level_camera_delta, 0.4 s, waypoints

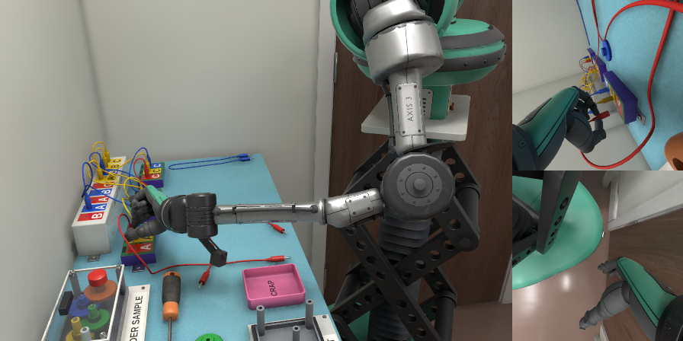R 457 869 1138, 64 73 -24, -63 68 37, 96, tips 15 -12 123, 21 106 124, 4 106 125, -13 107 122, -28 104 102. L -265 446 708, -91 42 3, -2 3 -100, 1, tips 18 -35 106, 19 -57 108, 7 -44 65, -10 -42 58, -21 -41 53. Base. Camera 1319, -1 42 91, 100 3 0

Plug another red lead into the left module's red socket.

Rt500500500i500500500m500500500r500500500 L501509497500500500499t501497499i501503498m500500500r500500500l500500499 B500500500
